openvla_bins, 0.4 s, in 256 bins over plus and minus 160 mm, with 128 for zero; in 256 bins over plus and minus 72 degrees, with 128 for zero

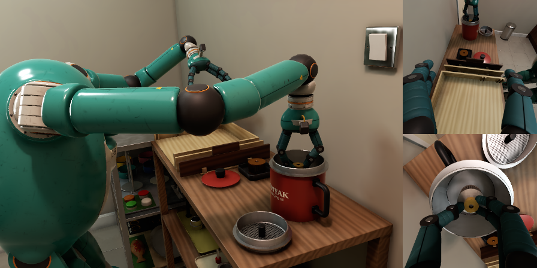R 246 74 850, 7 95 31, -99 4 11, 18, tips 0 -17 145, 12 18 146, -12 17 146. L 31 -190 1244, 36 75 -56, -91 17 -37, 126, tips 0 75 145, 12 -74 147, -12 -74 147. Camera 479, -7 -95 -31

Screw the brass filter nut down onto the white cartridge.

127 129 127 134 207 153 6 128 129 128 128 127 128 128 127 128 128 128 128 128 128 128 255 128 128 128 128 128 128 128 128 128
